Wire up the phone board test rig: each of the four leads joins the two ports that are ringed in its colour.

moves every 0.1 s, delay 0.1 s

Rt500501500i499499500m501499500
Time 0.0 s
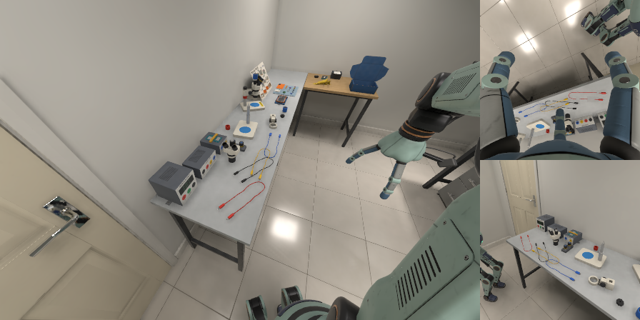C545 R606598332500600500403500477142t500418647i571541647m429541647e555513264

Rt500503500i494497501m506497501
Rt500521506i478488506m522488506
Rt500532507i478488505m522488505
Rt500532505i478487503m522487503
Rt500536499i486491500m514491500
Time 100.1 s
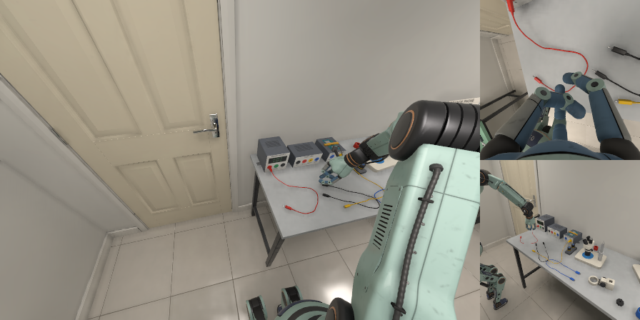C545 R593650370462591519582542461021t500528600i512507647m488507647e578539300

R463526465
R462529466t500499499
R463532469t500500499
R465535473499499500500
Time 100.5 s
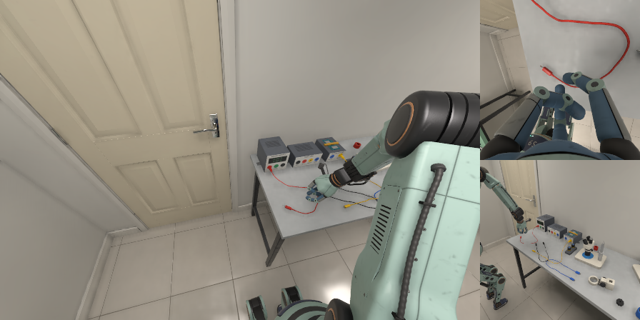C545 R575663353462591519582542461020t500527599i512507647m488507647e571534298

R473534482t500501501
R483527492
R492516497t500501502
Rt500500501
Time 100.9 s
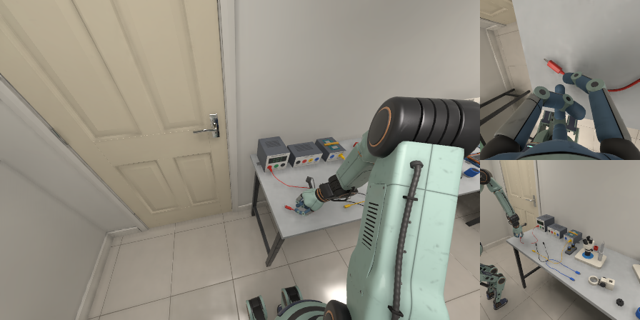C545 R564676346462591518582542462021t500528599i512507647m488507647e569539303

Rt500499499
Rt500499500
Rt500499499
Rt500500499
R499501501
R498502502
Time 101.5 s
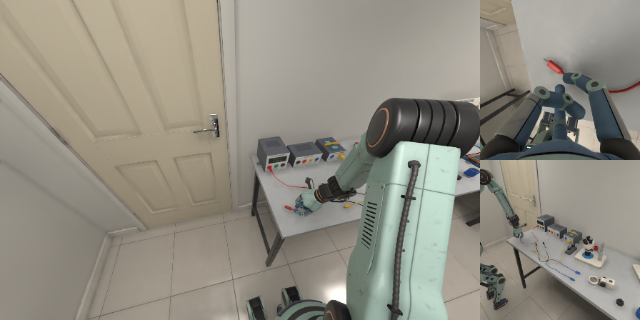C545 R564676346462591518582542462020t500527599i512507647m488507647e569539304

R497503503t500500501
R497503503t500500502
R497503503t500501502
R497503503
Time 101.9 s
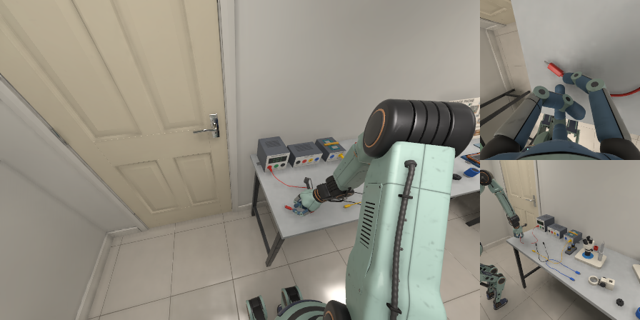C545 R563677347462591518582542462021t500527599i512507647m488507647e568540305

R497503503t500500498
R497503503t500499499
R498504502t500499499
R499504501t500499499
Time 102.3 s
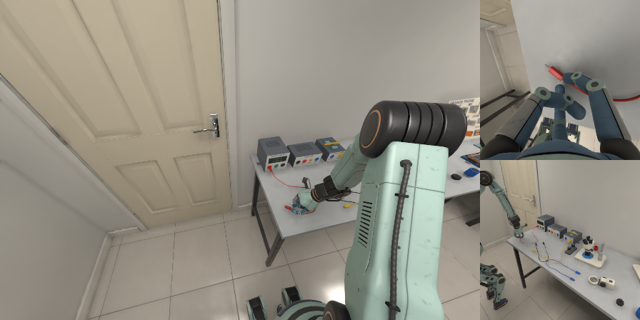C545 R562679348462591518582542462021t500528599i512507647m488507647e568542306

R500504501
R500504500t500501500
R499504500t500501501
R499504500t500501502
